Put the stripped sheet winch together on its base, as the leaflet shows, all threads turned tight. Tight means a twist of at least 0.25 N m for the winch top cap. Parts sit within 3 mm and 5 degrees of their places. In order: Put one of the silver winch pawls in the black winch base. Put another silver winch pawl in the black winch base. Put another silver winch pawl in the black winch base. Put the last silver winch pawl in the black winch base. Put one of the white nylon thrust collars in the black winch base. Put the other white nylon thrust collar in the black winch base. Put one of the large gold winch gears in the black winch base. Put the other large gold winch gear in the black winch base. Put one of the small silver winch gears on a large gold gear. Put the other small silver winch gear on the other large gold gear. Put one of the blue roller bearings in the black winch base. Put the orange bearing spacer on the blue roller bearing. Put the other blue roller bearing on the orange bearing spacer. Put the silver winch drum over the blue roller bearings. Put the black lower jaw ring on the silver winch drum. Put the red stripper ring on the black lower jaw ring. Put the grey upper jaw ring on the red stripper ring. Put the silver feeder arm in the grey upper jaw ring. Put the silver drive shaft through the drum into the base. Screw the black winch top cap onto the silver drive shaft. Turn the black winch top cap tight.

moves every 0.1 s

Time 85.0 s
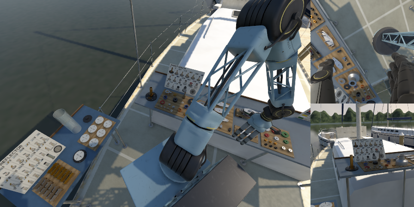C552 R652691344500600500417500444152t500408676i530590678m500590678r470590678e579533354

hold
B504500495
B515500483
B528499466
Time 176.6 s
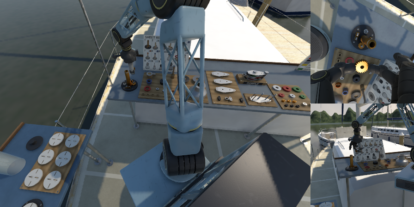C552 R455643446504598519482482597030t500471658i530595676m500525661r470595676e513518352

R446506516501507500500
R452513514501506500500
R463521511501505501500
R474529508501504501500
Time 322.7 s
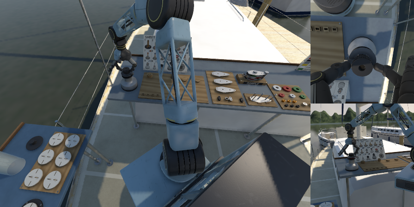C552 R444652452499600501400499504059t500458666i530623658m500541669r470622660e511533371

R499499500500455500500i500503497
R499500499500454499500
R500500500500454499500
R500500499500454500500
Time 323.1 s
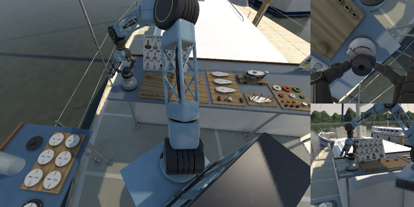C552 R444652452500600500421500439059t500458666i530625657m500541669r470622660e517535375

R500500499500454500500e518510511
R501500500500455500500
R500500500500455500500
R500500499500456500500
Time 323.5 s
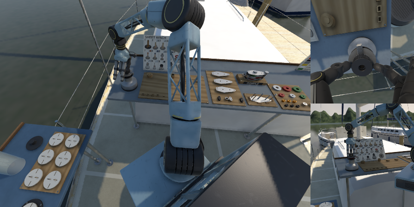C552 R445652452500600500470500405059t500458666i530625657m500541669r470622660e524540379

R500500499500470500500
R500500500500488500500
hold
hold
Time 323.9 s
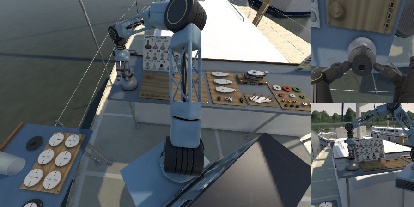C552 R444652452500600500497500400059t500458666i530625657m500541669r470622660e527542381

R500502500t500501499m500499499r500503497
R500503500t500505493m500495493
R500504500m500495493
R500503500500503500500m500496494
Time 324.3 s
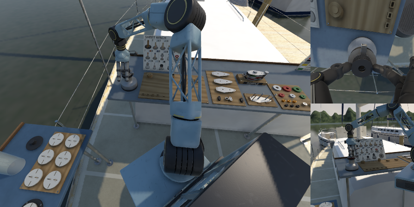C552 R444653452500600500497500400052t500461661i530625657m500536663r470621660e527542381

R500502500500519500500t500499503m500500501
R500501500500537500500t500504504i500496503m500491499r500502498
R500500500500545500500t500510502i500493506m500482496r500498501e487490491
R500500500500546500500t500516498i500493506m500476491r500494504
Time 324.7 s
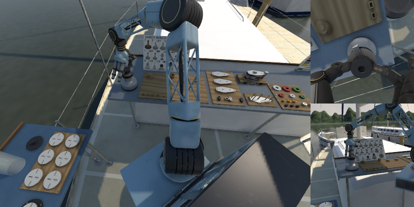C552 R444654452500600500446500416049t500462664i530620661m500534663r470617664e522539379

R500500500500546500500i500492506r500494505
R500500500500546500500t500515493i500492506m500477488r500496503
R500501500499546501500i500492505r500498501
R500500500500546501500t500515493i500492505r500498501
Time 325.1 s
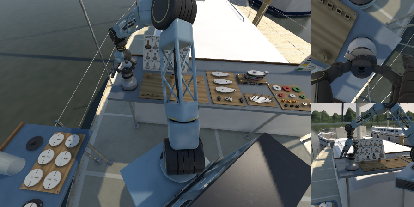C552 R444654452500600500404500471048t500463663i530610668m500534662r470607671e515535374

R501500500500546501500i500492505
R501499500500546501500i500492505m500478490e488495492
R501499500500546501500i500492505r500504498
R501499500500546500500i500491504
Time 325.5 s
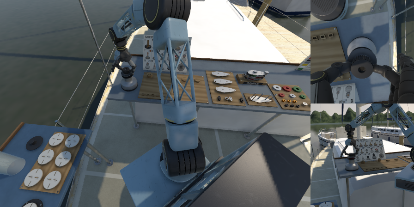C552 R445654452500600501408499540048t500463662i530601674m500534662r470606672e509533370

R501499500500546500500
R501499500500546500500i500495502r500501499
R501499500500546500500r500499501
R501499500500546500500r500497501
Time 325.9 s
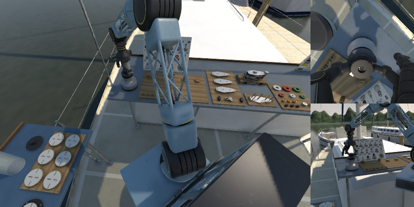C552 R445654452500600500448500585048t500463662i530595676m500534662r470607671e501531367

R501499500500545501500
R501499500501545500500e489497493
R501499499501546500500m500478491r500495503
R501499499500546500500r500493504
